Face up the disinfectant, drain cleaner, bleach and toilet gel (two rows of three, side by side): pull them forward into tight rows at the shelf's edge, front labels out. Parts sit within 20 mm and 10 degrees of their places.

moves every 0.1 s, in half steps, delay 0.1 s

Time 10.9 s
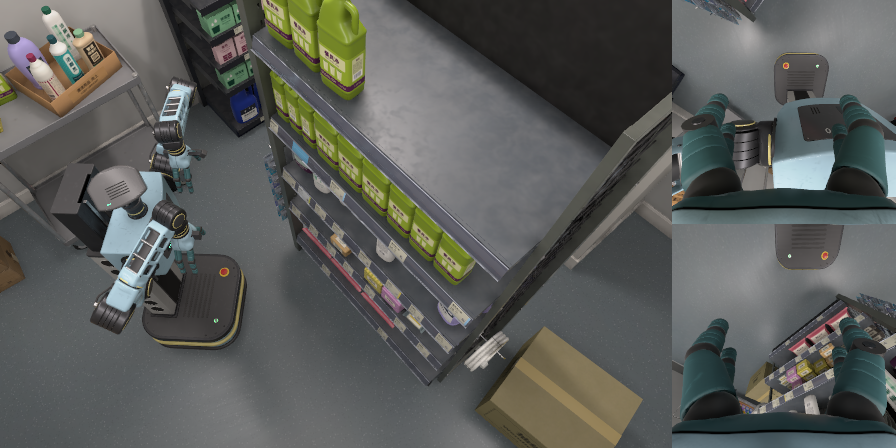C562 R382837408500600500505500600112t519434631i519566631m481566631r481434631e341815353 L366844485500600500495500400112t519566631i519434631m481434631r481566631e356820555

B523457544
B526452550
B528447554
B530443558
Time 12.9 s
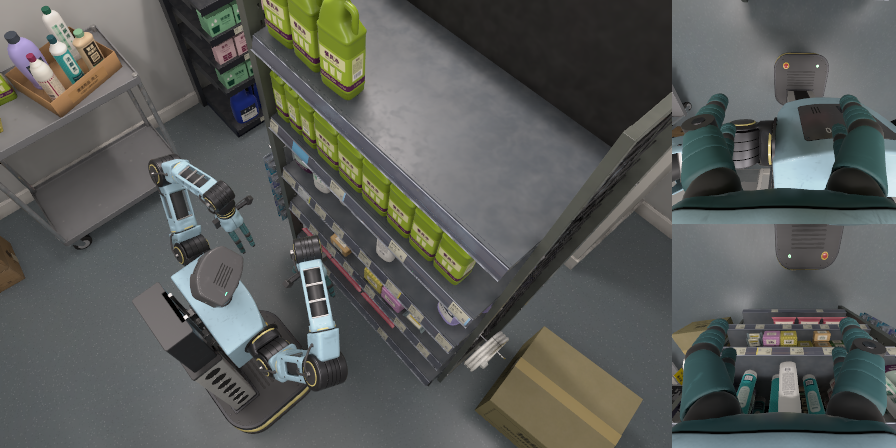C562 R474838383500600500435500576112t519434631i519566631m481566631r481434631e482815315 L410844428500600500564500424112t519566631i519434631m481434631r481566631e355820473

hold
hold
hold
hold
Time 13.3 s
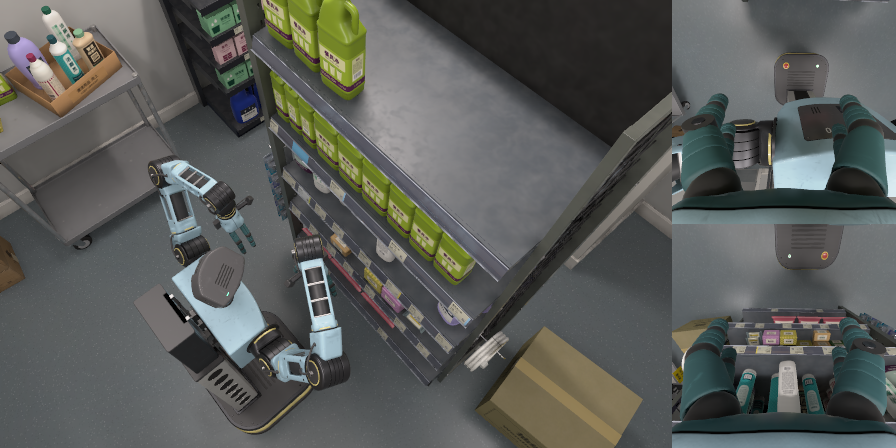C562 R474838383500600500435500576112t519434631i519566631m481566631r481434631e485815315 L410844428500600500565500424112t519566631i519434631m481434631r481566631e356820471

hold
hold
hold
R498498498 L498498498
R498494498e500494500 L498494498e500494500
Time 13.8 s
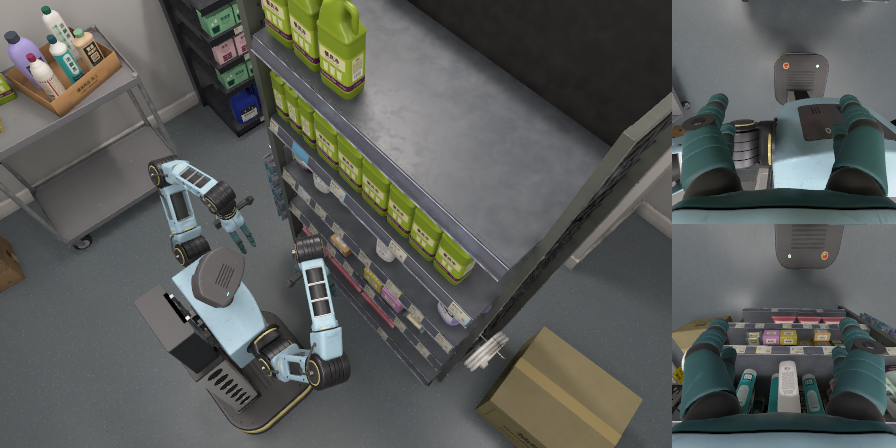C562 R474838383500600500435500576112t519434631i519566631m481566631r481434631e485815315 L411844428500600500565500424112t519566631i519434631m481434631r481566631e356820471

R500484498e500484500 L500484498e500484500
R498472498e500472500 L498472498e500472500
R498460498e500460500 L498460498e500460500
R498448498e500450502 L498448498e502450500
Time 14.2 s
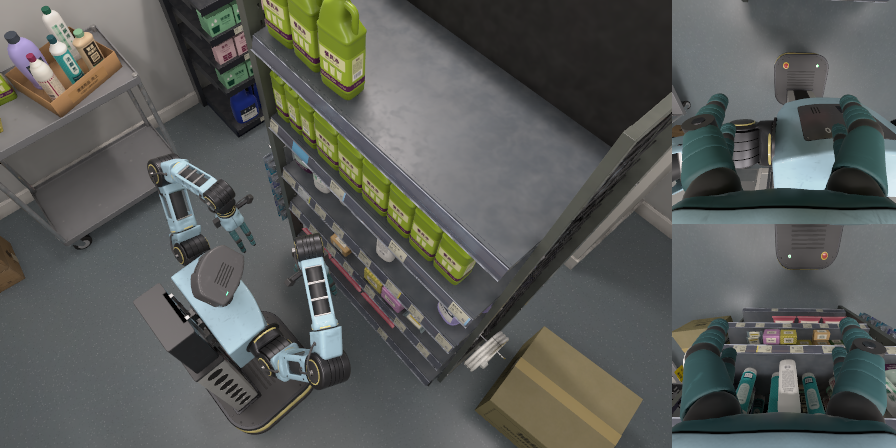C562 R475835383500600500435500576112t519434631i519566631m481566631r481434631e485813315 L411841428500600500565500424112t519566631i519434631m481434631r481566631e356818471

R498436498e499444504 L498436498e502444500
R498432498e499440504 L500432500e504442497
R500436498e498442502 L500436500e502442500
R500438498e498442502 L498438498e502442500
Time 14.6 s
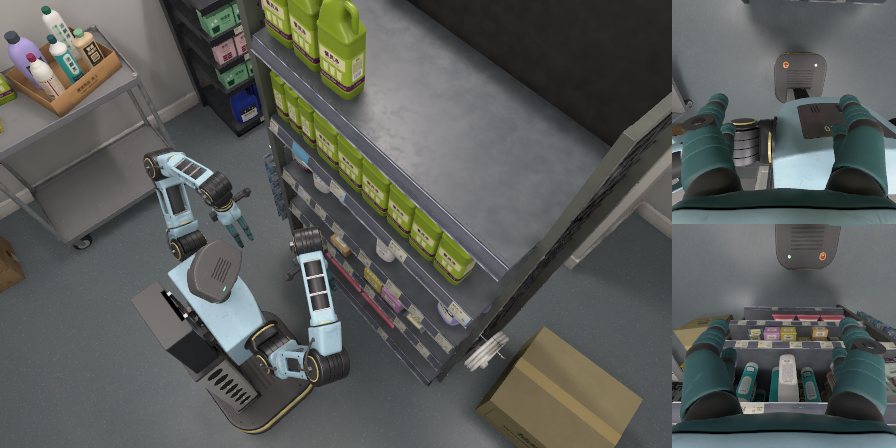C562 R474825383500600500435500576112t519434631i519566631m481566631r481434631e484805315 L411831428500600500565500424112t519566631i519434631m481434631r481566631e356809471

R500444498e500444500 L498444498e500444500
R498444498e500444500 L498444498e500444500
R498444498e500444502 L498444498e500444500
R498444500e500444502 L498444498e500444500
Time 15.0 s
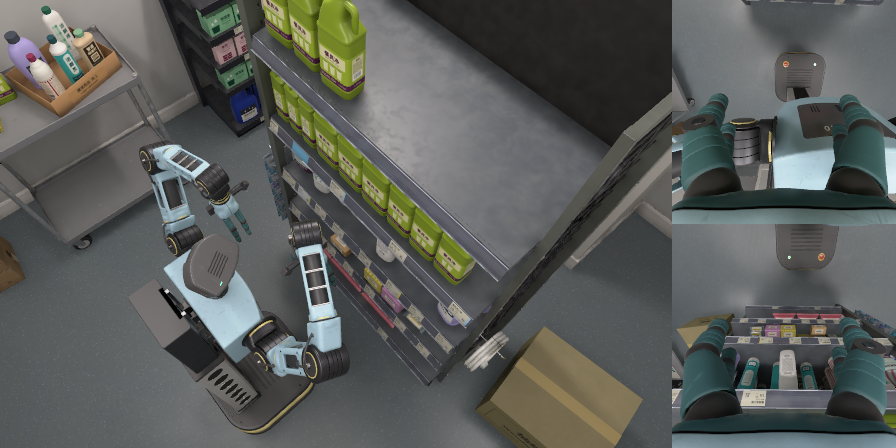C562 R475816383500600500435500576112t519434631i519566631m481566631r481434631e484795315 L411822428500600500565500424112t519566631i519434631m481434631r481566631e356800471

R498446500e500444500 L498446498e500444500
R498444498e500444500 L498444498e500444500
R498444498e500444500 L498446498e500444500
R498442498e500444500 L498444498e500444500
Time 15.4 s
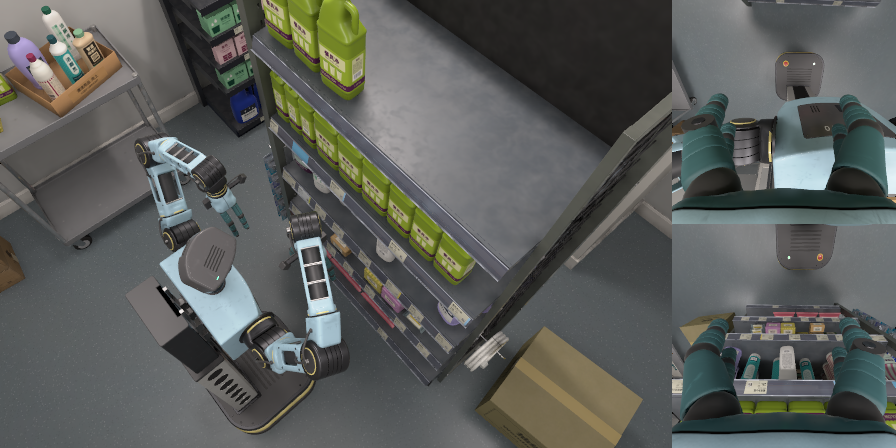C562 R474807383500600500435500576112t519434631i519566631m481566631r481434631e484786315 L411813428500600500565500424112t519566631i519434631m481434631r481566631e356791471

R498442498e500444500 L500442498e502444500
R500444498e500444500 L500444498e502444500
R500444498e500444500 L500444498e500444500
R500444498e502444500 L498446498e500444500
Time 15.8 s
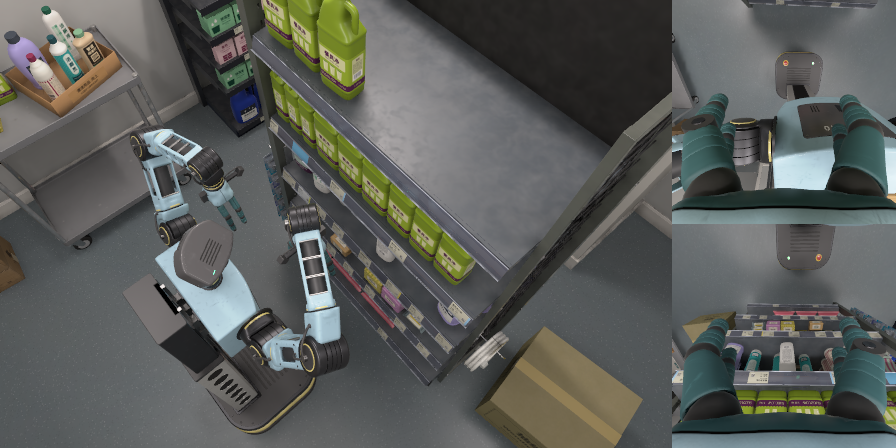C562 R475798383500600500435500576112t519434631i519566631m481566631r481434631e484777315 L411804428500600500565500424112t519566631i519434631m481434631r481566631e356782471

R498442498e500444500 L498442498e500444500
R498444498e500444500 L498444498e500446502
R498446498e500444500 L498444498e500446502
R498446498e502444500 L498446498e500444502
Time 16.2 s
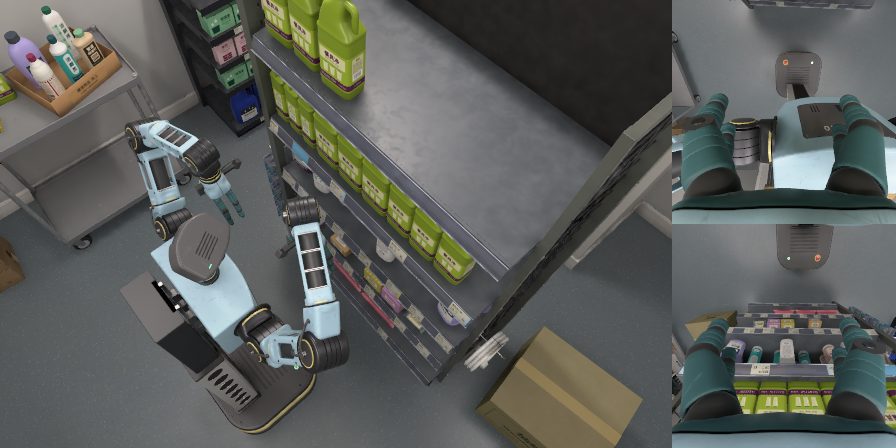C562 R475789383500600500435500576112t519434631i519566631m481566631r481434631e484769315 L411795428500600500565500424112t519566631i519434631m481434631r481566631e356773471

R498444498e502444500 L498444498e500442500
R498444498e502444500 L498446498e498444500
R498450498e502446498 L498452498e498446502
R498462498e504454497 L498462498e498454502
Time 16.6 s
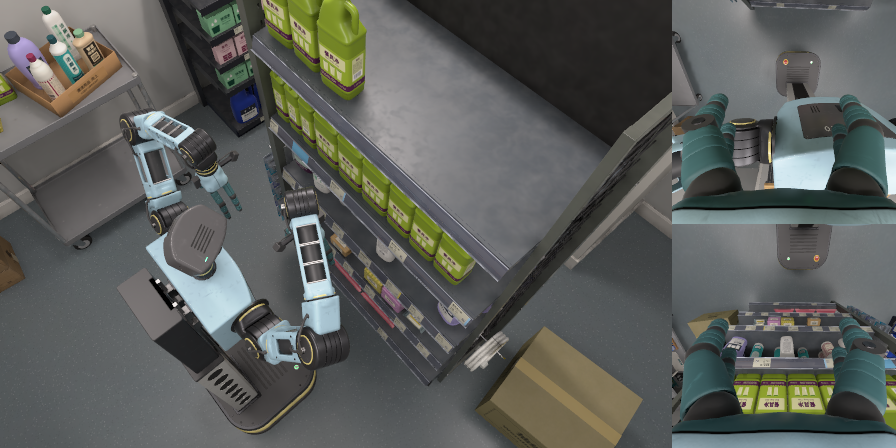C562 R475780383500600500435500576112t519434631i519566631m481566631r481434631e484760315 L411787428500600500565500424112t519566631i519434631m481434631r481566631e356764471

R498474498e502468498 L498474498e498468502
hold
hold
hold
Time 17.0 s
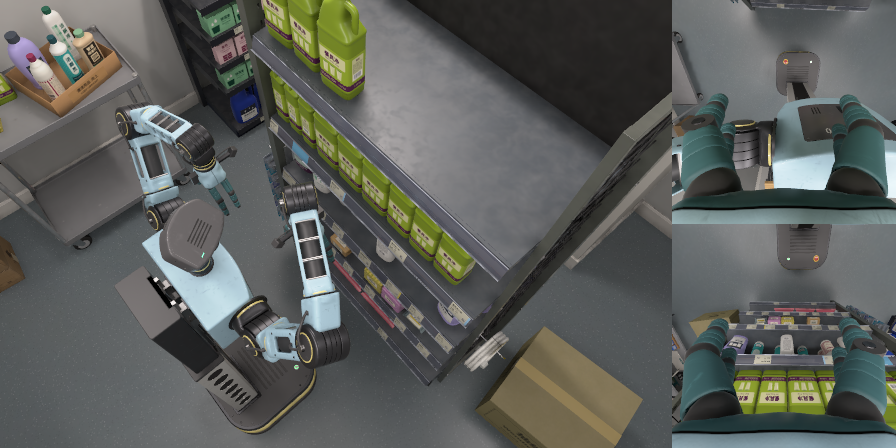C562 R475776383500600500435500576112t519434631i519566631m481566631r481434631e485754315 L411783428500600500565500424112t519566631i519434631m481434631r481566631e356758471

hold
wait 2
L499502496496500503500
L499506494491500506500
L500510490482502510500e516512517
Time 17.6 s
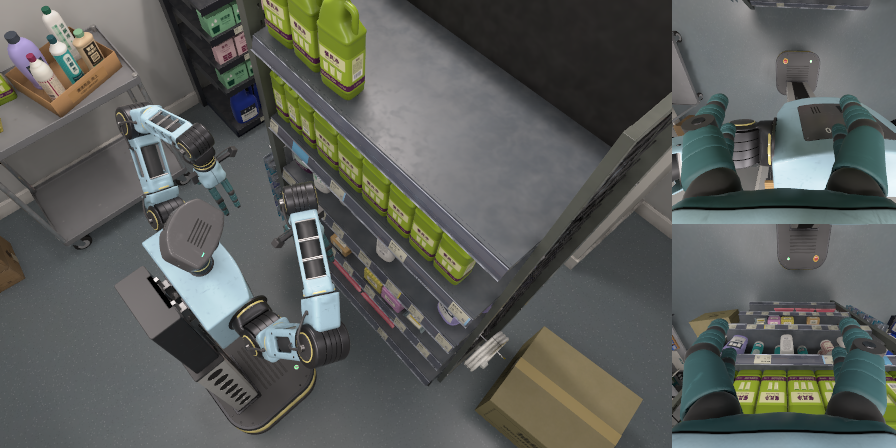C562 R474776383500600500435500576112t519434631i519566631m481566631r481434631e485753315 L411783428499600499565500424112t519566631i519434631m481434631r481566631e356758471

L499514486475502515500e521520524
L496518480468502521500e529526531
L495518476460500525500e532534534
L494518473453500530500e535542540
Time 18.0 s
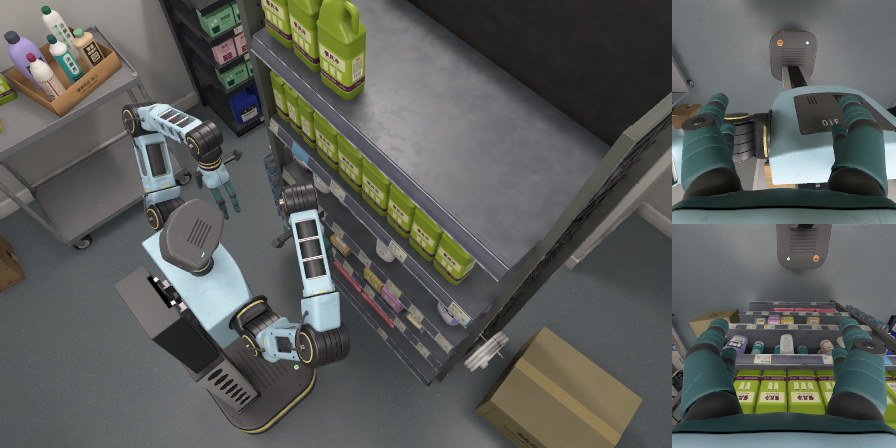C562 R475776383500600500435500576112t519434631i519566631m481566631r481434631e485753315 L410785425491598485564495424112t519566631i519434631m481434631r481566631e359761475

L494514471446500536500e538552543
L492510469441500541500e540562547
L492504469434498546500e540572547
L492496473429496551500e536582548
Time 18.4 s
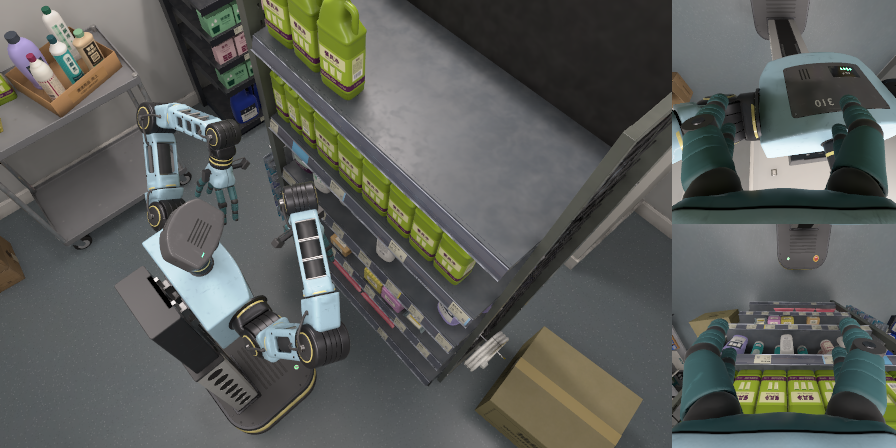C562 R475776383500600500435500576112t519434631i519566631m481566631r481434631e485753315 L409788420472586458566485427112t519566631i519434631m481434631r481566631e365768481

L494486479424494557500e534594546
L498474488419492562500e529604543
L506466499416492568500e522614538
L515460513413490573500e515624532
